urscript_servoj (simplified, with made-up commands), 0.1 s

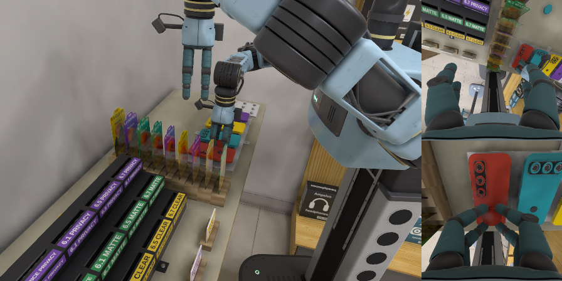R joints 59 52 -71 131 -109 98 1, 346 -153 77, 0 -1 -100, -28 -96 1, 11, tips 19 -13 131, 19 14 131, -19 14 131, -19 -14 131. L joints 122 18 -94 87 -60 98 -20, 428 21 336, 0 0 -100, 0 -100 0, 112, tips 19 66 131, 19 -66 131, -19 -66 131, -19 66 131. Torso joints 671. Base. Camera 417 627 568, -4 -85 -53, -100 1 7
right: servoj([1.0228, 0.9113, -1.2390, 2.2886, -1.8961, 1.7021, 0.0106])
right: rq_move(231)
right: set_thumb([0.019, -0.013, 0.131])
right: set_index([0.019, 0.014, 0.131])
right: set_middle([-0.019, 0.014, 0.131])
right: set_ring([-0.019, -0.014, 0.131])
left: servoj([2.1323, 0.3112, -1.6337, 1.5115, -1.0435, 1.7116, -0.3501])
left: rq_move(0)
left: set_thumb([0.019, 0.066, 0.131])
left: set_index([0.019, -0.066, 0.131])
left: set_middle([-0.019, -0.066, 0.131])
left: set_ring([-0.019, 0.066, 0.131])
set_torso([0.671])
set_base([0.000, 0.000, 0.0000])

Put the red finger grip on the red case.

right: servoj([1.0209, 0.9034, -1.2406, 2.2879, -1.9001, 1.6989, 0.0160])
right: rq_move(255)
right: set_thumb([0.019, -0.011, 0.130])
right: set_index([0.019, 0.007, 0.129])
right: set_middle([-0.019, 0.007, 0.128])
right: set_ring([-0.019, -0.006, 0.128])
set_base([0.000, 0.000, 0.0003])
